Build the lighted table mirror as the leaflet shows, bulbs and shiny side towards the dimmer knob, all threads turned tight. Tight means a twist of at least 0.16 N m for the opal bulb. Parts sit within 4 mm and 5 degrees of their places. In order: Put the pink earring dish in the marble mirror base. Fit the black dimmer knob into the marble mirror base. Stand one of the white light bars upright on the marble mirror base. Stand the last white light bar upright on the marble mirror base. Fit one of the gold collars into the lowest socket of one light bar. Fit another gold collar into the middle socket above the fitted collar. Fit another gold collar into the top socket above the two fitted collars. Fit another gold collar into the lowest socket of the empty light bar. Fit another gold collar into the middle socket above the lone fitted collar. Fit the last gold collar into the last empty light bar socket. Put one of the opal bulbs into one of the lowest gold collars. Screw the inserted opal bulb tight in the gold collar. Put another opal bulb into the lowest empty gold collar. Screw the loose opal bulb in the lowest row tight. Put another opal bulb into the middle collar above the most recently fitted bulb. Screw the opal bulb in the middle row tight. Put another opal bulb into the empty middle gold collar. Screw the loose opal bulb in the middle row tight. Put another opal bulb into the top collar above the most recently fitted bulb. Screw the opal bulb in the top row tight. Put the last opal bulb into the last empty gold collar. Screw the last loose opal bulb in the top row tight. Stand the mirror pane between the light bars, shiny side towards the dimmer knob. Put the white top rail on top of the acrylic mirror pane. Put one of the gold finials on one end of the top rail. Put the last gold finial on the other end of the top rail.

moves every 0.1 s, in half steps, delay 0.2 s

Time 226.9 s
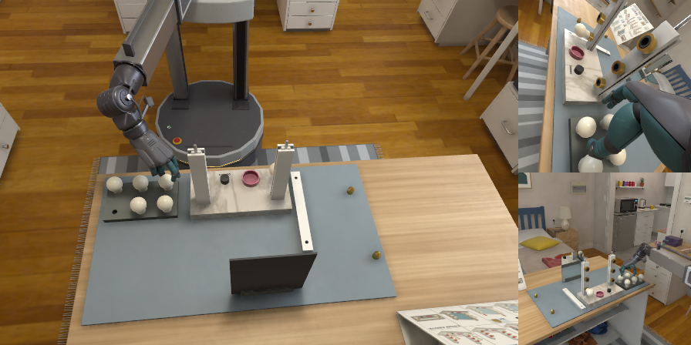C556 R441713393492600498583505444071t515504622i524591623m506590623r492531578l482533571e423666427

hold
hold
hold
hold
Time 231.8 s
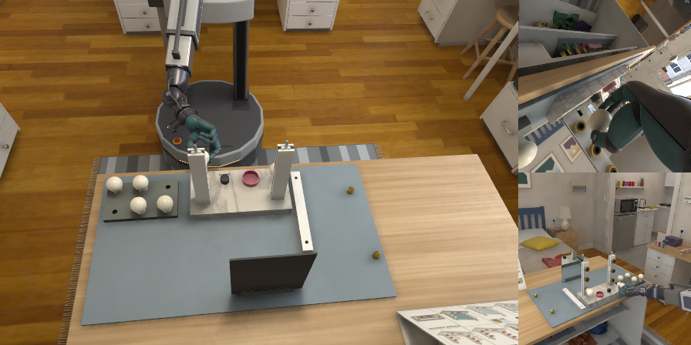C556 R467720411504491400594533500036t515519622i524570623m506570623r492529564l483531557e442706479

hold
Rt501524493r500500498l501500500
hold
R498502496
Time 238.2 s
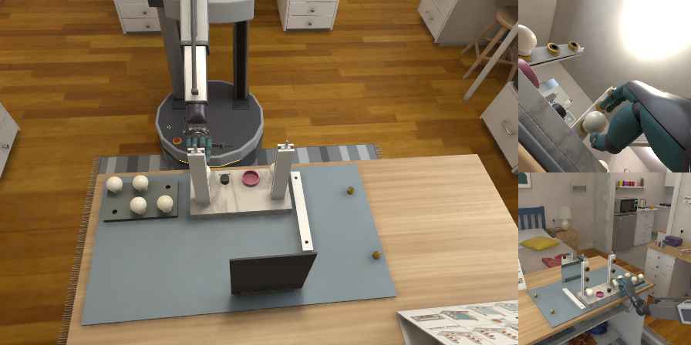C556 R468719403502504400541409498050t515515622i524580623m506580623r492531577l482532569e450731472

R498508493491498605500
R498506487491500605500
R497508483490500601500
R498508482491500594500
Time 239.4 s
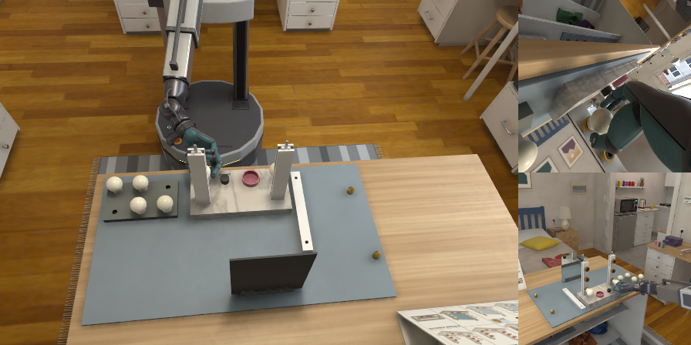C556 R468720399506493400594535503050t515515622i524580623m506580623r492531578l481532571e441705468

R501504499500504497500
R501504499i500495500m500495500
R501504499t500498500i500496500m500495500
R501504499500502500500i500496500m500495500
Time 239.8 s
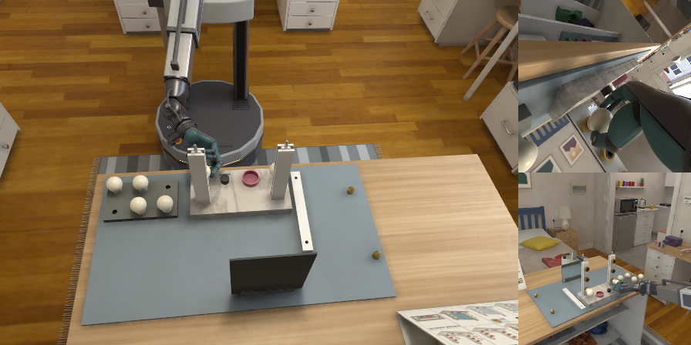C556 R469720399504493400594533501042t515517622i524574623m506574623r492531578l481532571e442706468

Ri500496500m500495500
Rt500507499i500499500m500499500l501500500
Rt501517496i499496499m500496498r500499497l501500497
Rt502525494i499492499m500492497r500499496l502499496
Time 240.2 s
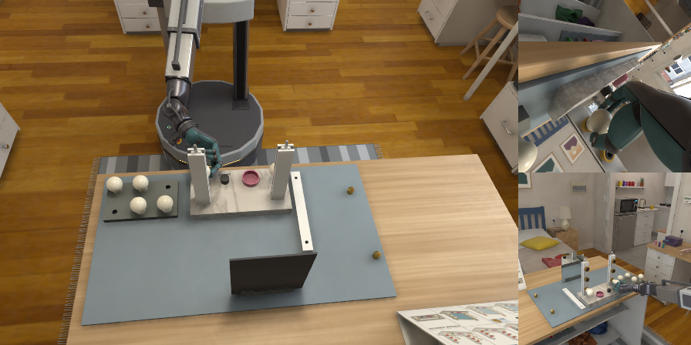C556 R469720399503493400594534501040t515515622i524571623m506570623r492531578l482532571e443706469

R499504499501500496500t502524493i499490498m500490496r500499496
R500502500502500480500t502524494i499488498m500488496r500499496l502499496
R501502499503500459500i499487498r500499496l502499496
R501502499505500433500i498488498r500499496l501499496
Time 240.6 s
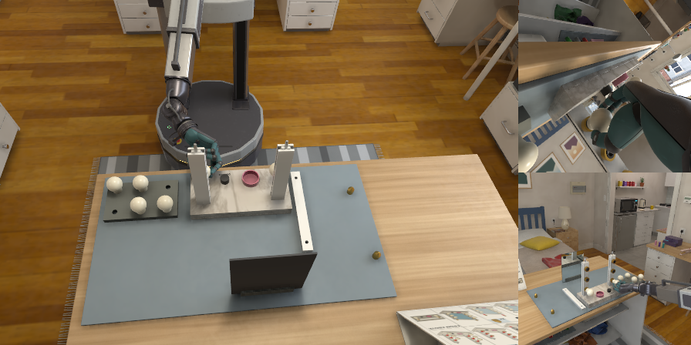C556 R469720399503493400596527501037t515519622i524571623m506571623r492530574l483531566e443707469

R501500499505498414500r500499496l501499496
R499500499506498404500r500499496
R499500499507498397500r500499496l500500497
R499500499509500395500r500499496
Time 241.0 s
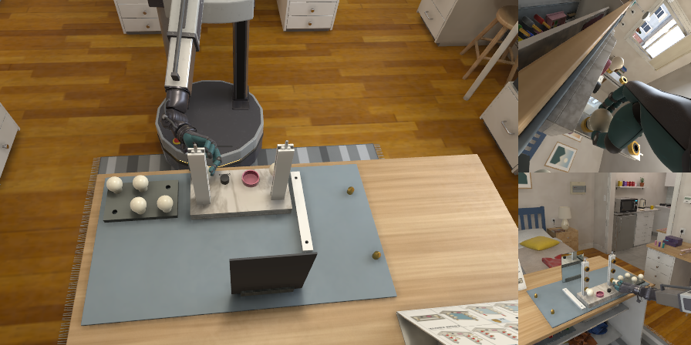C556 R469720399501497400595469501037t514518622i524570623m506571623r492529570l484530561e442719468

R497500497509500395500
R496500499507500394500r500500497l500501499
R496500499507500394500
R496502499509500395500
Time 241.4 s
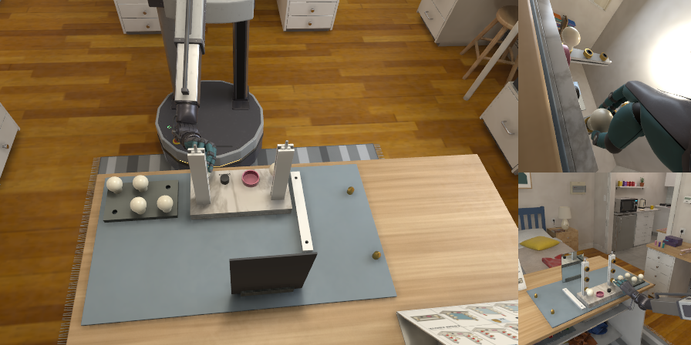C556 R469719399502504400545411497037t514518622i524570623m506570623r492528567l483530558e451732468

R496502499510500396500r500501497l501501499
R496502499510500396500
R497504497510500396500
R497504497509502395500
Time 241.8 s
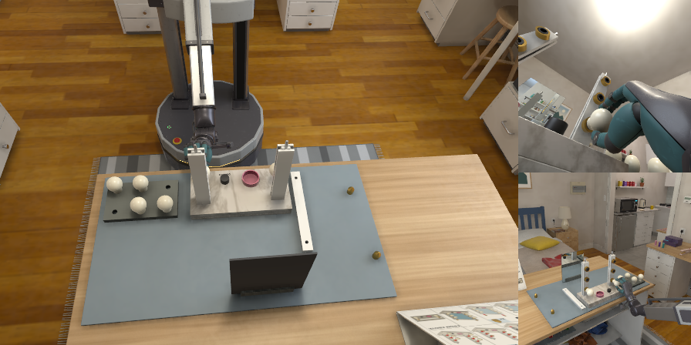C556 R468719399508508401470405490037t514518622i524570623m506570623r492529565l483531556e465734469

R497504497511502395500
R497506497511502395500
R497506497511500395500t504524493
R499506499512500401500
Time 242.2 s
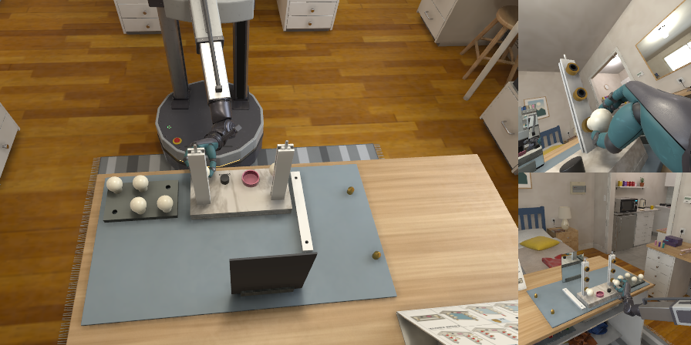C556 R468719398514507401412456485037t514519622i524570623m506571623r492529564l483531556e478724470

R499506499512500406500
R499506499509502423500
R499504499507502446500
R499504499505500472500
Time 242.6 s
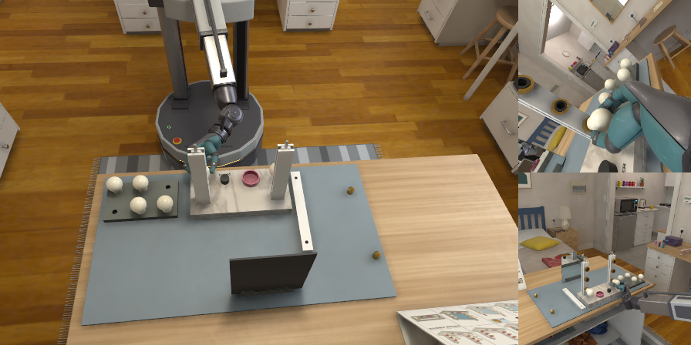C556 R468720398518503402404523483037t515519622i524570623m506570623r492529564l483531556e480710471

hold
hold
hold
hold
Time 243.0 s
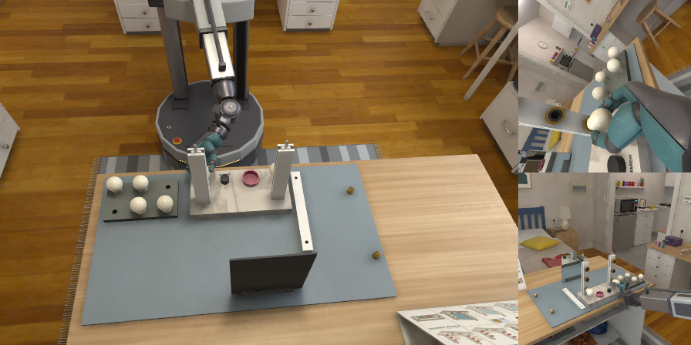C556 R468720398518503402408535484037t515519622i524570623m506570623r492529564l483531556e479707471

hold
R497504500
hold
hold
Rt502518496i499491498m499491497
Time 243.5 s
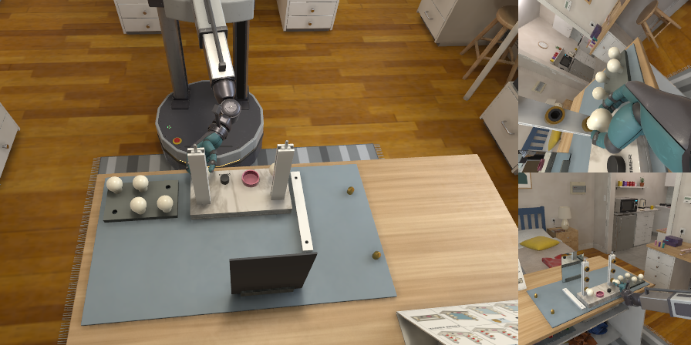C556 R468720399518503402408535484037t515519622i523570623m506570623r492529564l483531556e479707471

Rt501506499i500497499m500497499r500500499
Rt500499500i500501500m500501500r500501500
R499504499500500503500r499500500
R497502503498500520500i500501500m500501500r499500500
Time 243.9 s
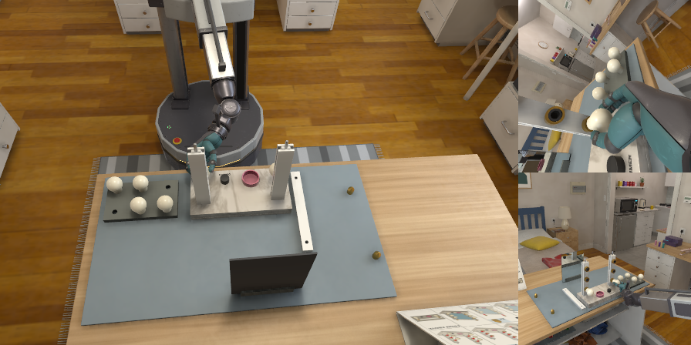C556 R468720399518503402408535484039t515517622i524571623m506571623r493529564l483531556e479707471

R499502507497500541500t500500499i500501500m500501500r500500499
R497502511493500565500t500498500i500503500m500503500r500500499
R498500514491500585500t500495500i500508500m500507500r500500503l500499504
R498500514490500598500t500497500l499500505
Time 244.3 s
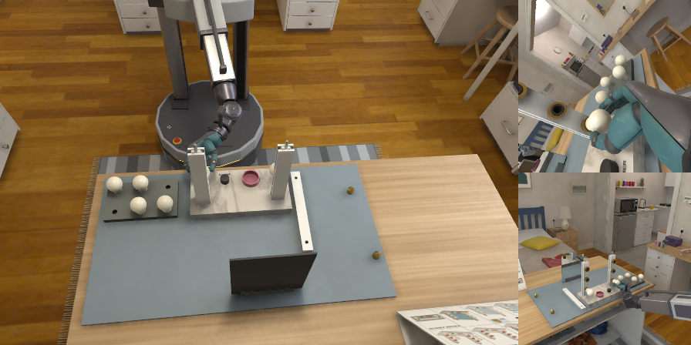C556 R467720400517505402402506483042t515516622i524573623m506573623r492529565l483531556e480713473

R500502511489500602500t499500500r499501509l499500509
R503502506487500604500i500501500l500500505
R503502500489500602500r499501506l500501508
R501502499490498604500t500501500r500501503l500501506
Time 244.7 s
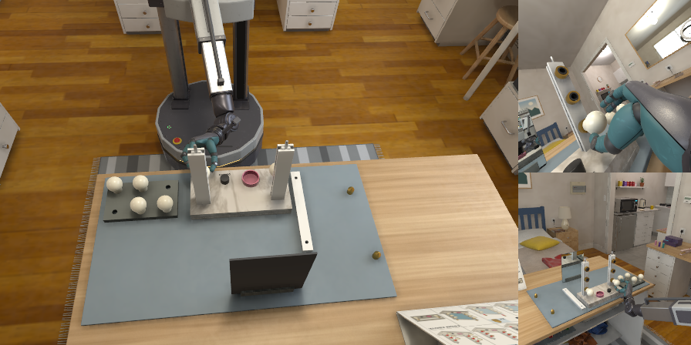C556 R467719403511508401425435486051t515514622i524580623m506580623r492530573l482531564e475727474

R500504497489498605500r500501503l500501505
R500506497489498605500r500501502
R501506499490498604500l500501502
R501506499490498604500
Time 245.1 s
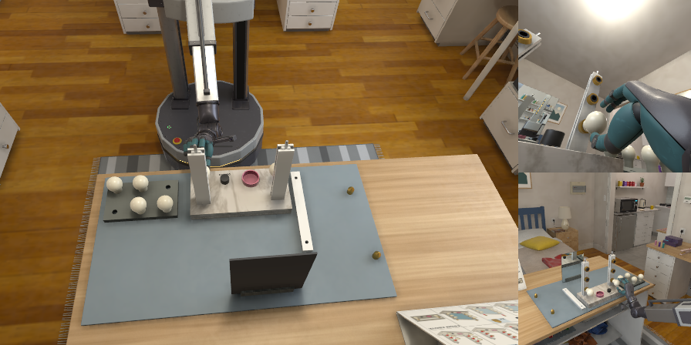C556 R468719403505507400493401493050t515515622i524580623m506580623r491531578l482532569e461734473

R500506497489498605500
R497506497489498605500
R497506497490500604500
R498508493490500604500
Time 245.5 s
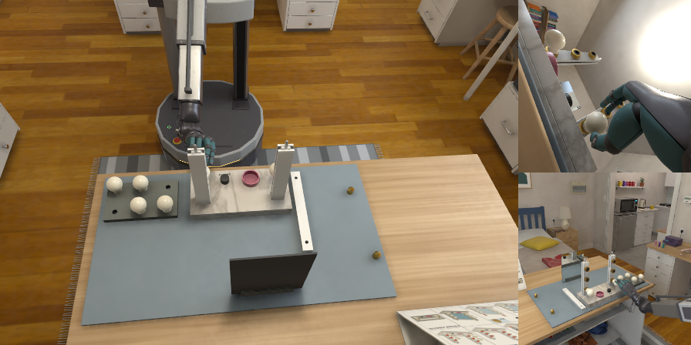C556 R468719403502501400565424501050t515515622i524580623m506580623r491531579l482532570e446729471

R498508487491500605500
R497506483493500601500
R498504482492500592500
R497504483495500575500
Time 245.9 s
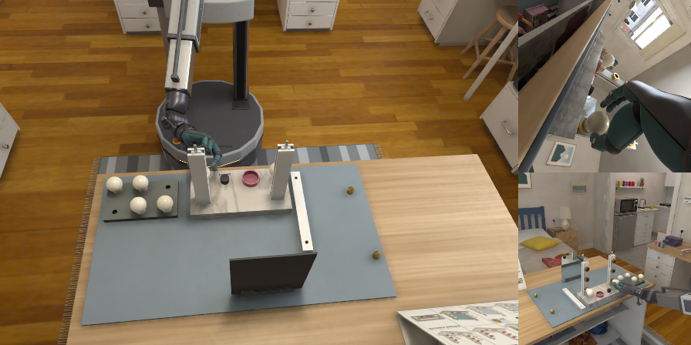C556 R468720401503495400600492503050t515515622i524580623m506580623r491531579l482532570e440715469

R497504486496500554500
R498504493498500528500
R500504497
hold
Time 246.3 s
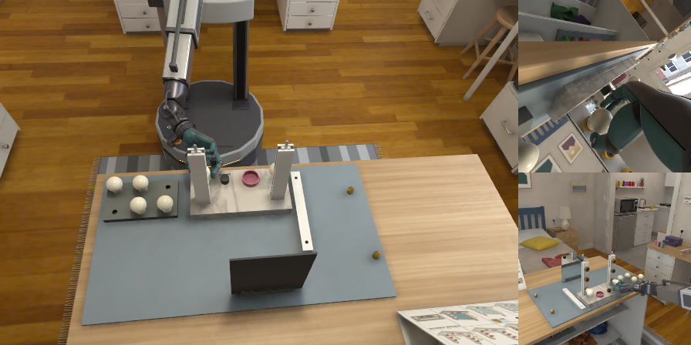C556 R468720399506492400594534503050t515515622i524580623m506580623r491531579l482532570e441706468

hold
hold
hold
R501504499
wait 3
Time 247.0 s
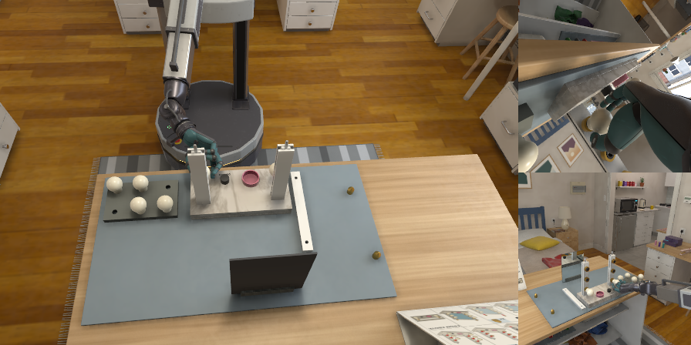C556 R468720399505493400594533503050t515515622i524580623m506580623r491531579l482532570e442706468

hold
R500502497501500501500t500503500i500497500m500497500
Rt500504500i500495500m500495500
Rt500499500m500495500
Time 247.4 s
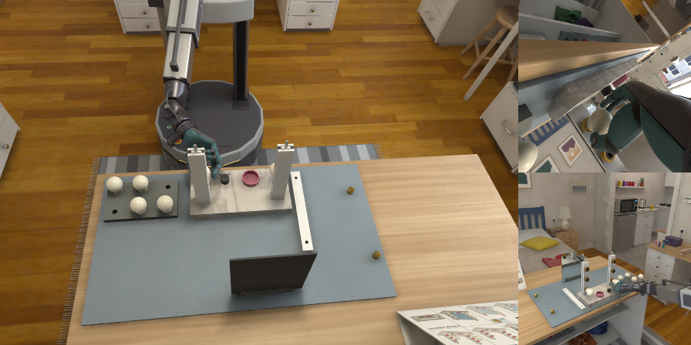C556 R468720399505493400594533503050t515515622i524580623m506580623r491531579l482532570e442706468

Rt500499500i500495500m500495500
Ri500495500m500495500
Ri500495500m500495500
Ri500494500m500495500
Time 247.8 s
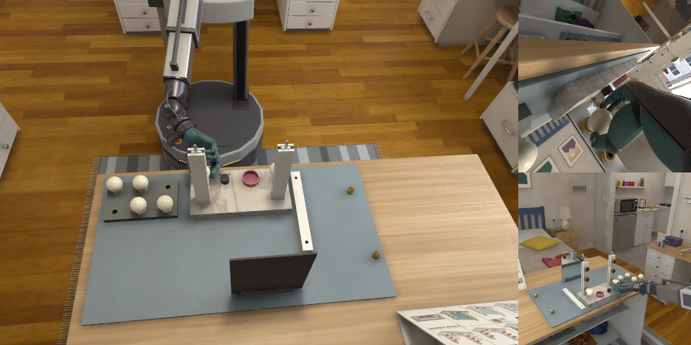C556 R469720399505493400594534503044t515515622i524574623m506573623r491531579l482532570e442706468

Ri500494500m500501500
Rt500505499i500498499m500498499
R497504497501500499500t501515498i499495499m500494498r500499496l501500498
R497502497502500480500t501519496i499493498m500491497l501499496
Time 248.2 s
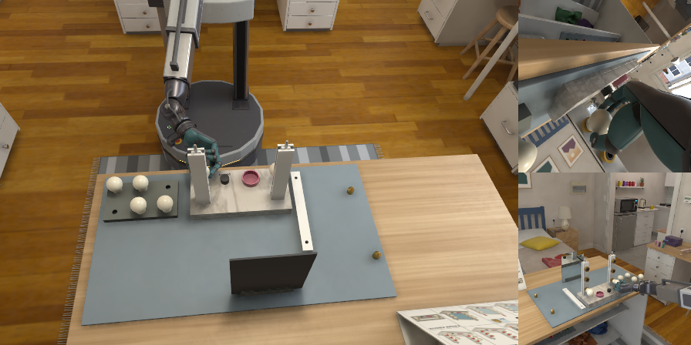C556 R469720399505493400594534503041t515514622i524569623m506571623r491531579l482532570e442706468

R500502497503500459500i499492499m500492498r500499496l502499496
R501502499507500435500t502518496i499490498m500491497r500499496l502499496
R501500499509500415500t503519496i498490498m500490497r500499496l501500496
R500500497509500401500t503521495i498489498m500489497r500499496l501499496
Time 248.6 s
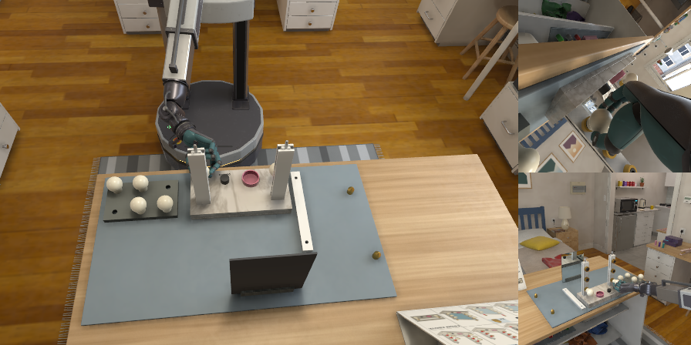C556 R469720398504494400599513503038t514517622i524569623m506570623r491530575l483531566e440711467

R499500499509500398500t504524494i498488497m499488496r500499496l501499496
R499502499510500396500r500499496l501500496
R497502497509500395500r500499496l500500497
R497502497509502395500r500499496
